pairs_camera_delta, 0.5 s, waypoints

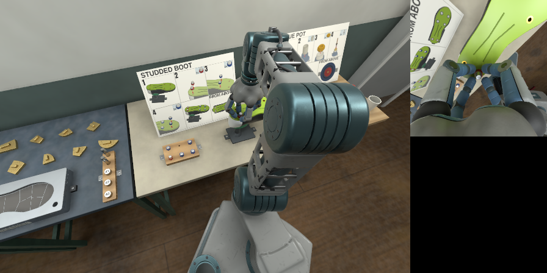R 137 -89 655, 0 54 84, 18 83 -53, 25, tips 0 -22 157, 22 0 157, 0 22 158, -22 0 157. Base. Head 25 57. Camera 1494, 0 -54 -84

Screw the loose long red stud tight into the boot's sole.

position x=+0 y=-1 z=-1 rotation rx=+0.0 ry=-31.6 rz=-49.7 grip=+1 thumb thumb_x=+0 thumb_y=+0 thumb_z=+0 index index_x=+0 index_y=+0 index_z=+0 middle middle_x=+0 middle_y=+0 middle_z=+0 ring ring_x=+0 ring_y=+0 ring_z=+0
